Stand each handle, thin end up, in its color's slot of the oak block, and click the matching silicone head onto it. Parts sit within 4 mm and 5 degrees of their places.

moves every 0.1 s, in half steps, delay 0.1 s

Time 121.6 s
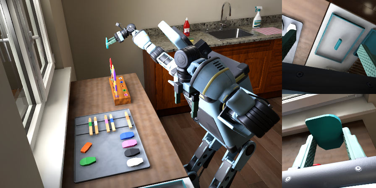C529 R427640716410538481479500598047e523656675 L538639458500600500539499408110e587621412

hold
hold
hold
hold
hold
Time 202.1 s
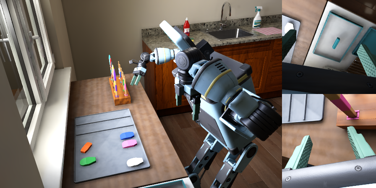C529 R476699643460569440453541578064e575657677 L538639453500600500539500408110e588620408

R504496372495488466500e419482507
R498496373496490469500e407490505
R494498374498490469500
R491496376502492470500
R489502377506494471500
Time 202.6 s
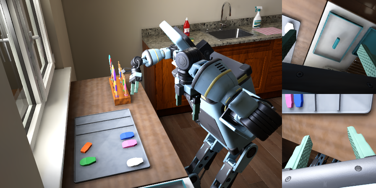C529 R477697608490575434460557571064e552653678 L538639453500600500539500408110e588620408

R485502378508496471500
R480502379510498473500
R478502379512498474500
R480506381515498477500e363540414
R480508381517498479500e375532402
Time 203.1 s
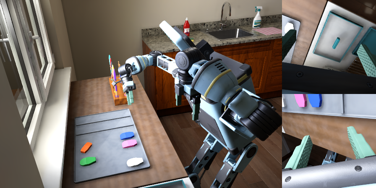C529 R473698574514580441473560575064e515661667 L538639453500600500539500408110e588620408

R480506381520500482500e386518390
R482510382522500484500
R482512380524498485500
R486512381523498486500
R489516379527498489500
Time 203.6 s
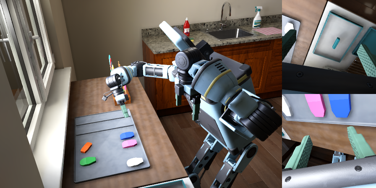C529 R468700542529586457482549585064e485666635 L538639453500600500539500408110e588621408

R493518380528496492500
R496520383528496494500
R500522384530496494500
R504520393527494496500
R508518404525494499500
